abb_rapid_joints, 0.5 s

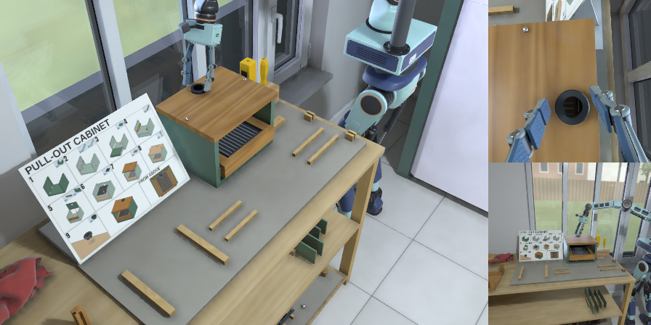R joints -54 62 30 43 -14 62 -34, 298 710 253, -9 36 -93, 97 24 -1, 64. Torso joints 423. Base. Camera -657 1606 1119, 48 -56 -68, -76 -65 0
MoveAbsJ [-53.8,61.8,30.0,42.5,-14.1,62.0,-34.0], vmax, fine, tool0;
g_MoveTo 63.7;
Set_torso [422.5];
Set_base [0.0,0.0,0.0];

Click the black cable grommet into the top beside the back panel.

MoveAbsJ [-53.7,62.5,29.8,43.3,-14.2,60.7,-34.1], vmax, fine, tool0;
Set_base [-0.1,0.0,0.0];
